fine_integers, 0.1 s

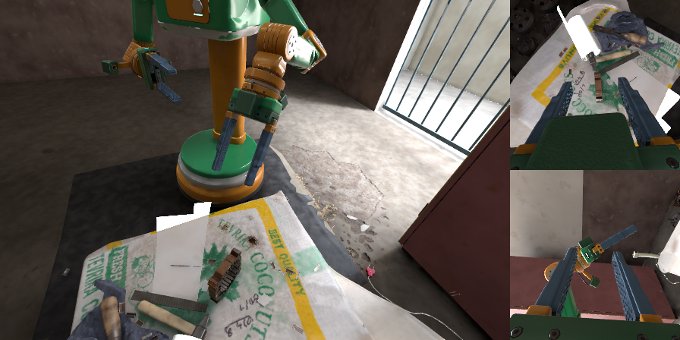R 379 124 477, 50 87 1, 0 1 -100, 46. L 472 306 387, 56 -8 -82, -16 -99 -1, 60. Camera 753 448 661, -71 -26 -65, -38 92 5
37941,12370,47708,-15258,4099,-4052,4600,47219,30626,38663,29537,-2350,9170,6000

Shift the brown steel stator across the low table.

38007,12348,46113,-15265,4104,-4046,4600,47279,30679,37196,29539,-2348,9164,6000
